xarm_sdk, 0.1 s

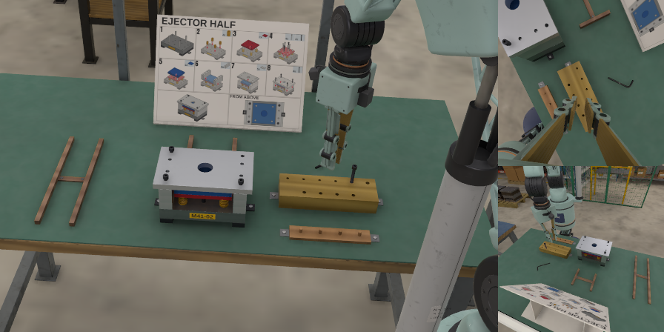R 630 144 139, 0 2 -100, 74 -68 -2, 22. Base. Camera -533 551 1069, 77 -14 -63, -14 -99 5
arm.set_servo_cartesian([630.5, 144.2, 138.8, -179.0, -0.7, 47.4])
arm.set_gripper_position(105)
base.move(0.0, 0.0, 0.0)

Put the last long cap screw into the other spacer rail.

arm.set_servo_cartesian([642.8, 98.1, 129.0, -180.1, -0.1, 49.1])
base.move(0.0, -0.1, 0.0)
